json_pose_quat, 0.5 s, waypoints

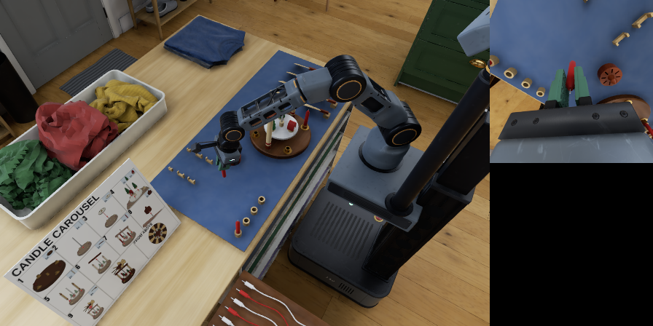R 496 374 142, 15 12 -98, 82 -57 6, 13. Base. Camera 66 910 1083, 32 -50 -81, -84 -54 0
{"arm": {"position": [0.496, 0.374, 0.142], "rotation": [0.018, -0.881, -0.463, -0.095], "gripper": 0.013}, "base": [0.000, 0.000, 0.000]}

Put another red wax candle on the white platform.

{"arm": {"position": [0.561, 0.275, 0.150], "rotation": [0.047, -0.801, -0.587, -0.111], "gripper": 0.000}}
